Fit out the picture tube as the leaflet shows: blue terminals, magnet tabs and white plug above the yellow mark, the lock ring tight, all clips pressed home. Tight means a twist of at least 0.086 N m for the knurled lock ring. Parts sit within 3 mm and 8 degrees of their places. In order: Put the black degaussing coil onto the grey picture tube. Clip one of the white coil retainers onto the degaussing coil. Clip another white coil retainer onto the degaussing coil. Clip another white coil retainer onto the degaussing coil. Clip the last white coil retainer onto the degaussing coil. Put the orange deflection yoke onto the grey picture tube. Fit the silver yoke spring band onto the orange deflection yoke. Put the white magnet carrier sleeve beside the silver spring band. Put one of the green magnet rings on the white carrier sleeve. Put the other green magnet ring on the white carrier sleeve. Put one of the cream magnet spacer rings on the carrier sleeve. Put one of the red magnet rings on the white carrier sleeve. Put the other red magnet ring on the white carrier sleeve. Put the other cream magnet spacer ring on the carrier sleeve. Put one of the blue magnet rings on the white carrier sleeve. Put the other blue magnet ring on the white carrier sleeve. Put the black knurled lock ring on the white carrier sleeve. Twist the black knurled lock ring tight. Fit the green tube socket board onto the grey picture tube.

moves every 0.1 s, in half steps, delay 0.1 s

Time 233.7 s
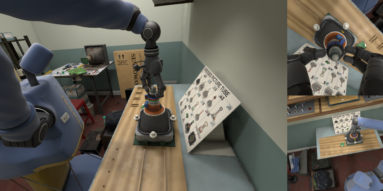C528 R509576390500600500448500585048t500464659i515534661m485535661e419478320

R497496501501402498500e491492507
R497498501501402498500e499498502
R498498504500400500500e506502500
R498496504500400500500e506504500
R498496504500414500500e504502500
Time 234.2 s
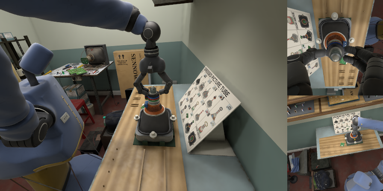C528 R509576390500600500401500511048t500464659i515534661m485535661e416475322

R497498503500450500500
R497498501
hold
hold
Rt500505500i500496500m500495500
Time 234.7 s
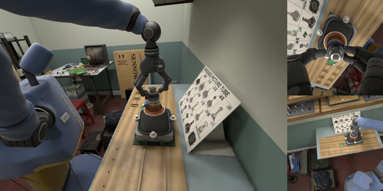C528 R509576391499600500404499471048t500464659i515534661m485535661e416475323

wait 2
Ri500499499m500499499
Rt500503499i500498499m500498499
Rt500504498i500497498m500497498
R497498503501512498500i500497499e518514483
R497496503501548498500e548540457
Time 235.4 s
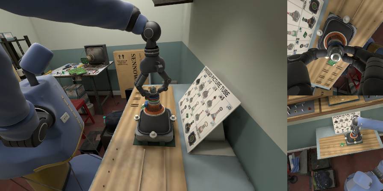C528 R509576391500600500404500472041t500467659i515531660m485531660e416475323

R498498499500584500500
R498500499499600502500t500504499
R497498501497602501500m500496499
R497500501500602500500e529524482
R497500501500602500500t500505499i500496499
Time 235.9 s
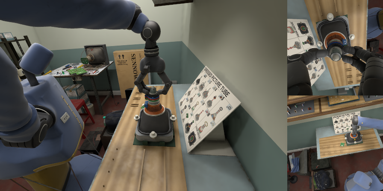C528 R509576390500600500412500547040t500468658i515531660m485531660e425483315

R497500501500602500500
R497500503499602502500e522520488
R497500503499602502500
R497500503500602500500e522520489
R497500503500600500500
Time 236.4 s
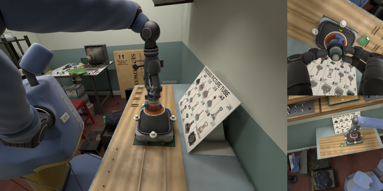C528 R509576390500600500485500599040t500468658i515531660m485531660e431488311

R497500503500600500500e521520487
R498500504502588501500e506504496
R498500504502570501500e484486507
R497500503500554500500e483484510
R497498503500546500500
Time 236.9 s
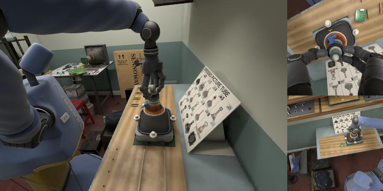C528 R509576390500600500559500581040t500468659i515530660m485531660e432489310

R498498504500538500500
R499500502500530500500e499500497
R497500501500520500500
R497498503e494498500
Re497500497
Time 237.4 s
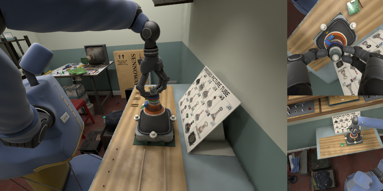C528 R508576390500600500579500562040t500468659i515530660m485531660e430488311

hold
hold
R499498502501508498500t500506497i500495498m500495499
R499498502501518498500t500507497
R499500502500522500500
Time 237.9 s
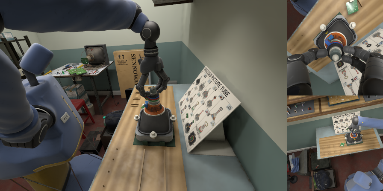C528 R509576390500600500581500559040t500468658i515530660m485530660e430488311

R498498504500522500500
R498498504500518500500
R497498501500516500500
R497498503500512500500
hold
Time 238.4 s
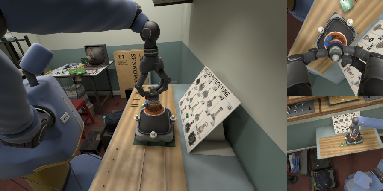C528 R508576390500600500589500545040t500468658i515530660m485530660e431489310

hold
Rt500507498i500496499m500496499
Rt500499505i500502505m500502505
Rt500477519i500525518m500525518
R499500502t500458520i500542519m500542519
Rt500447511i500548511m500548511
Rt500463501
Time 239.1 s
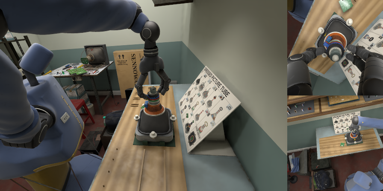C528 R509576391500600500590500544085t500446676i515554677m485554677e431489310

Ri500515499m500515499
Rt500493498i500510498m500510498
hold
R497494501t500504499i500497499m500497499
R497482501t500512500i500489500m500489500e490488509
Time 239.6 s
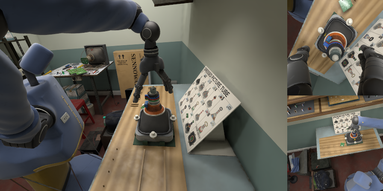C528 R509576391500600500590500544152t500408677i515590678m485590678e431489310

R496470505i500489500m500489500e474472522
R489468517t500510499i500490499m500490499e470466531
R483478530498498499500t500507499i500490499m500490499e482478527
R476488548498492499500t500506500i500489500m500489500e496488524
R467500564500480500500t500506500i500488500m500488500e505494524
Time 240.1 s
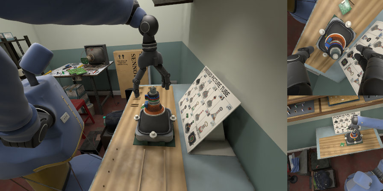C528 R507571393500600500590500544126t500424677i515573678m485573678e426483316

R460518572500454500500t500507500i500487500m500488500
R459534574500428500500t500508500i500488500m500488500
R461544568502412501500t500508500i500488500m500488500
R463548563502406501500t500508500i500488500m500488500
R465548559502406501500t500509500i500495500m500490500e532516511
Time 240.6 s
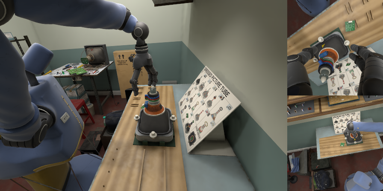C528 R498577411500600499559501581098t500435677i515555678m485555678e428482323

R467548560502406501500t500510500i500495500m500495500e553530509
R473548560502406501500t500510500i500496500m500497500e556532512
R480548559502408501500t500510500m500498500e539518525
R487546557502408501500t500501500i500498500m500498500e526506537
R497544555502408501500t500503500i500495500m500495500e524504542
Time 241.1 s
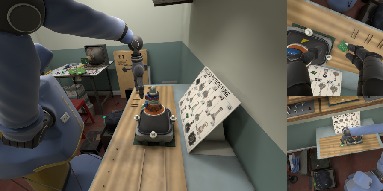C528 R491590426500600499477501597074t500449677i515546678m485546678e438486329

R519544549502412501500t500501500i500499500m500499500e525506545
R533548540502422501500t500507499i500497499m500497499e543524537
R533556529503440499500t500503500i500501500m500502500e559540520
R525562519503458499500
R513552510503478499500
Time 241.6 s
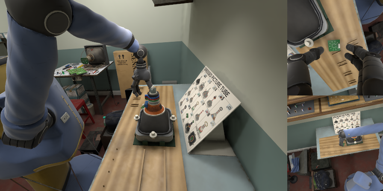C528 R496604438499600500418500557065t500454676i515542678m485542678e447490340

R502532505m500501500
R497514501501500498500i500501500
hold
hold
hold
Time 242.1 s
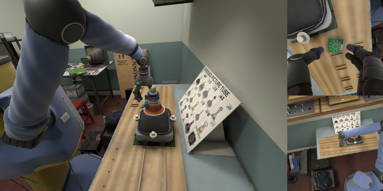C528 R498612439500600501412500548068t500454677i515544678m485545678e452494341

hold
R497512503
R497530503
R497542503
R497542501
R497532501e516514504
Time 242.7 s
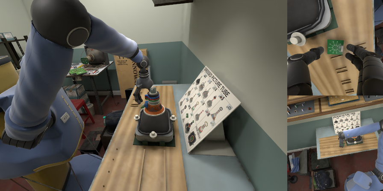C528 R498618439500600500413499549068t500454677i515544678m485545678e455496341

R497520501500500500500
R497508501
hold
hold
hold
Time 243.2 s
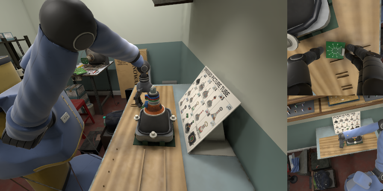C528 R498623439499600500413499548068t500454677i515544678m485545678e457498342

Rt500505500i500495500m500495500
hold
Rt500505500i500495500m500495500
R497498503t500505500i500495500m500495500
Rt500505500i500495500m500495500
Rt500503500i500498500m500498500
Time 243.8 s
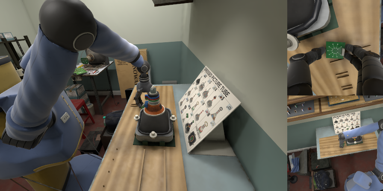C528 R498623439499600501413499548057t500459677i515539678m485539678e457498342

Rt500511497i500493498m500493498
Rt500519495i500487497m500487497
Rt500519495i500486497m500486497
Rt500519495i500485497m500486497
Rt500517495i500486497
Rt500516496i500487497m500487497
Rt500515497i500488498m500488498
hold
Rt500514497m500489498
R498490499i500489498
R498474499t500514497
R494450489499496497500t500513497i500490498m500490498
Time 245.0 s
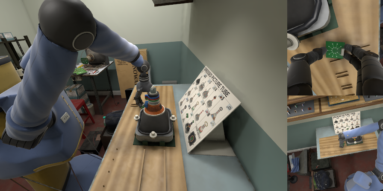C528 R497622439499600501412499548044t500467675i515534677m485534677e457498342

R487430473498492495500i500493499m500493499
R482412456499486493500t500505499i500496500m500496500e436456456
R477402445499484491500t500503500i500498500m500498500e436464441
R477396441498482490500t500502500i500499500m500499500e446478432
R478396439496482490500t500501500i500500501m500500501
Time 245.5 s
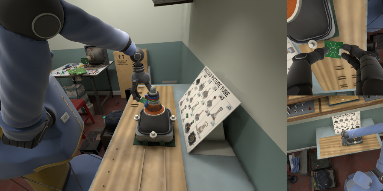C528 R494602429506600500408505539040t500468676i515531677m485531677e444489332

R478398439494482489500i500501500m500501500
R477396441494482489500t500499500
R479396441495482491500e415466460
R484400439495482491500t500497500i500502500m500502500e412468466
R495408438494484493500t500496501i500503501m500503501
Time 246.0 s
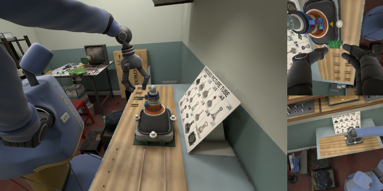C528 R489575413515599499404515523042t500467676i515532678m485532677e424482316

R515422437493486495500
R524446452494490498500i500502500
R516476476t500499500
hold
R498498504
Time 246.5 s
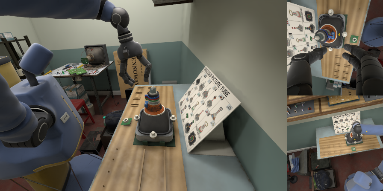C528 R492561401518598498403518513049t500464677i515535678m485535678e412478311

hold
R495502502500496500500t500494500i500505500m500506500
R488516502497486501500t500490500i500509500m500510500
R481534503493472501500t500492500
R471556507488452502500
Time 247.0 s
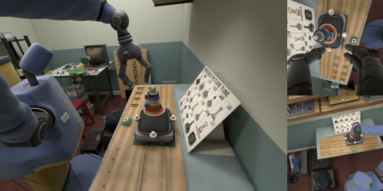C528 R491564401518598498402518506062t500457677i515541678m485541678e412479311

R461576510485436505500
R452594511482424506500e547532480
R448604511480416507500i500501500
R449608509481412509500
R445604512481412509500e536516506
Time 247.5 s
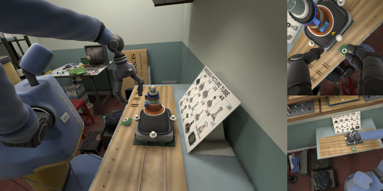C528 R480587403516598493418510443067t500455677i515544678m485544678e420483309

R447602513483414510500e538514513
R452596511485422511500e546520515
R462586508487438510500e568540504
R472568506492456508500e565542501
R484544502496476505500e542528498
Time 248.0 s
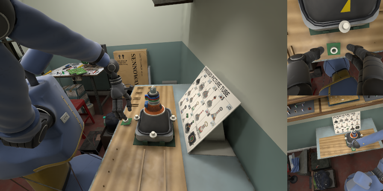C528 R468613405514598489473493404067t500455677i515544678m485544678e432488314

R490524502499490502500e520514498
hold
hold
hold
hold
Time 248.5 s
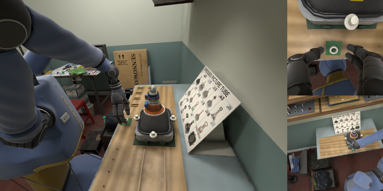C528 R467618406514598489480492402067t500455677i515544678m485544678e437491314

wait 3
R499498502
hold
hold
R497508503
R493520506
R495528507500502500500
R497528503
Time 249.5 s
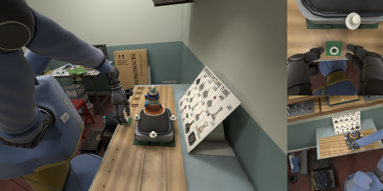C528 R467620406514599489480492402067t500455677i515544678m485544678e439492315

R500522500
R498514499
R498514499498500499500
Rt500498501
hold
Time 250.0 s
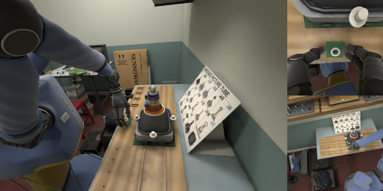C528 R467624407514599491479494402066t500455676i515544678m485544678e442495314

hold
R498508499t500504501i500495500m500495500
R498504499
Ri500495500m500495500
Rt500505500i500495500m500495500
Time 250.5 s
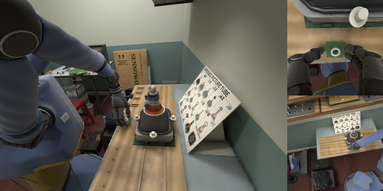C528 R467624407514599492479495402063t500456676i515541678m485541678e442495314

Ri500495500m500495500
Rt500505500
hold
hold
hold
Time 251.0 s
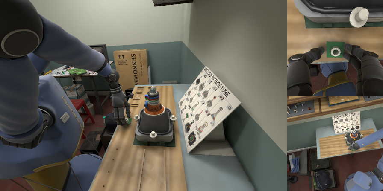C528 R467623407514599491479494402057t500456677i515536678m485535678e442495314

Rt500503500i500498500m500497500
Rt500510498i500493498m500492498
Rt500519496i500487497m500487496
Rt500520496i500488497m500489497
Rt500514498i500491499m500491499
Rt500506500i500497501m500495500
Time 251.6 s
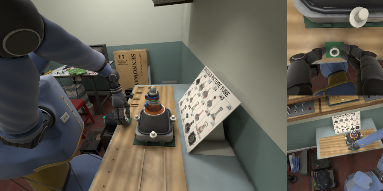C528 R467624407514599490479494402043t500463675i515529676m485529677e442494315

R496500498t500501500i500500501m500498500
R496488500500504500500t500500501i500501501m500499500
R497470501501512498500i500502501m500500499e481488494
R504446500506538496500t500501500i500505500m500504500e469484485
R512432496510566491500t500501500i500506500m500507500e467486476
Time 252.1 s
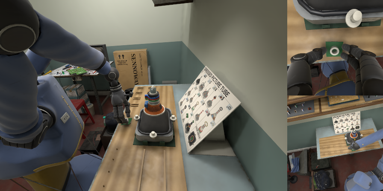C528 R467620406514598490472494404044t500463676i515530678m485528677e440493315

R520432493513582490500m500506501e471494471
R515458495509556493500e482498480
hold
hold
R497496503506532496500t500498500i500502500m500502500
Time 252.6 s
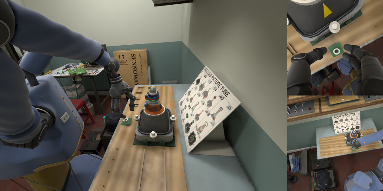C528 R470609405515598491434503425049t500464676i515535678m485535678e434491310

R495494502511566494500t500490500i500510500m500510500e503510486
R493496501516584492500
R493498506516588492500m500507500e505508489
R493498506516590492500e506506492
R493498506516590492500e506508490
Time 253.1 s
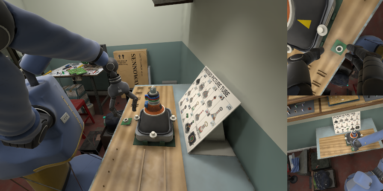C528 R470609405516598493403514480067t500455676i515544678m485544678e434492308

R494498504518590494500e506514485
R495500502518590494500
R492500503518592494500e507512488
R492500503518592494500
R492502503518590494500e505510487
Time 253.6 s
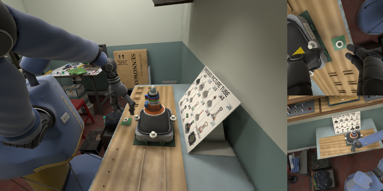C528 R468609406517598495422516561068t500454676i515545678m485544678e435494307

R494506504519590495500
R494506504519590495500e507512488
R494510504519590497500
R493516506519590497500e514516493
R494526504519584497500e516518493
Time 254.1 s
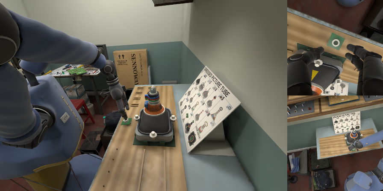C528 R467611407518598498493504600068t500454676i515545678m485544678e437496305

R495528502512556498500
R495526502506528500500
R497514501
hold
R497498501
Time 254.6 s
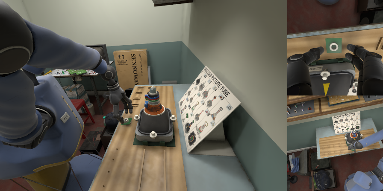C528 R467617407518598499529496596068t500454676i515545678m485544678e441499305

hold
hold
hold
R498494504490486502500t500508501i500492501m500495500
R498492504478470506500t500510501i500490501
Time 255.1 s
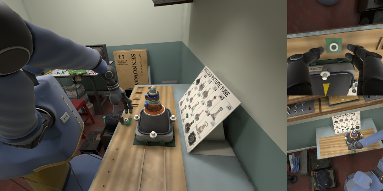C528 R467618407518598498527497596068t500454676i515545678m485544678e441499305

R499488508466454510500t500505500i500495500m500495500e505458588
R496488509458442517500t500504500i500496500m500495500e501450613
R496486509456434523500m500495500e499452627
R497488507456434527500t500504499m500498499e500458632
R498488506457436532500t500508498i500494499m500495499e497464637
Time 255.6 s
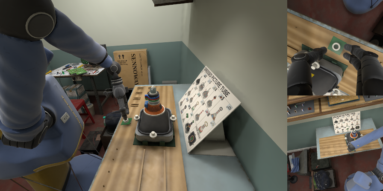C528 R466615408510596473477529593050t500464677i515536678m485537678e442489328

R497488507459440537500t500499500i500499500m500498500e493470642
R497488507460442540500t500498501
R497488507463444543500t500496501
R497490507465448544500
R497490507466452545500e467488644
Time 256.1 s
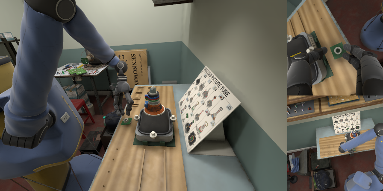C528 R466612409500583444423536553047t500464677i515534678m485534678e439481363

R497492507470456546500e449488650
R495492507472458547500e441494653
R496500505475462546500e440504651
R497508503476468542500
R498514504483478532500e484526597
